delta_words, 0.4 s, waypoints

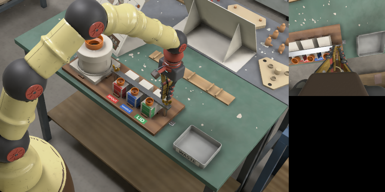R 162 1189 1063, 0 100 1, 67 0 -74, 5. Camera 1316, 5 75 66, 100 -6 0

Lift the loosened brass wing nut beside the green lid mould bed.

R up 1 near 2 cw 7 open 27
